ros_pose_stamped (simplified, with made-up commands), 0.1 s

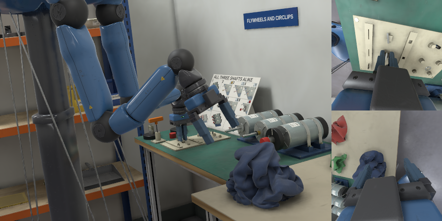R 506 -306 260, 43 -9 -90, -65 -72 -24, 94. L 258 548 30, 0 0 -100, 82 57 0, 14. Camera 595 -1547 562, -19 97 -18, 98 17 -11
right_pose: {position: {x: 0.5060, y: -0.3062, z: 0.2597}, orientation: {x: -0.901, y: 0.371, z: -0.222, w: 0.040}}
right_gripper: {position: 0.0940}
left_pose: {position: {x: 0.2575, y: 0.5477, z: 0.0299}, orientation: {x: 0.466, y: 0.885, z: -0.001, w: 0.001}}
left_gripper: {position: 0.0135}

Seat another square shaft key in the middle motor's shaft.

right_pose: {position: {x: 0.5061, y: -0.3060, z: 0.2597}, orientation: {x: -0.901, y: 0.371, z: -0.222, w: 0.040}}
left_pose: {position: {x: 0.2576, y: 0.5477, z: 0.0298}, orientation: {x: 0.465, y: 0.885, z: -0.001, w: 0.001}}
left_gripper: {position: 0.0000}
